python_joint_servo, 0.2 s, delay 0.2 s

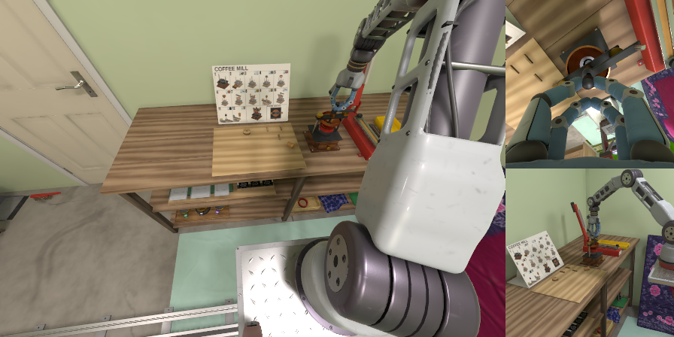R joints 22 45 78 0 57 97, 805 -251 236, -1 1 -100, -49 -87 0, 12, tips 18 -16 146, 18 12 146, -18 7 146, -18 -4 146. Torso joints 550. Base. Head -6 54. Camera 195 183 672, 58 -6 -81, -10 -99 0
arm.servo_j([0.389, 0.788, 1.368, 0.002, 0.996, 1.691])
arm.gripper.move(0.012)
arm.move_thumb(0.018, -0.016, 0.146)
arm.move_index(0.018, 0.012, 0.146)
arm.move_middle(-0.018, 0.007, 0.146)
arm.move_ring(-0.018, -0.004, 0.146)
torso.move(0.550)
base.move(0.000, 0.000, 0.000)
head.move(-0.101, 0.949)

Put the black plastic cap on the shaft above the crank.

arm.servo_j([0.389, 0.801, 1.376, 0.002, 0.975, 1.691])
arm.gripper.move(0.000)
arm.move_thumb(0.018, -0.007, 0.143)
arm.move_index(0.018, 0.001, 0.141)
arm.move_middle(-0.018, -0.005, 0.141)
arm.move_ring(-0.018, 0.008, 0.141)
head.move(-0.102, 0.948)
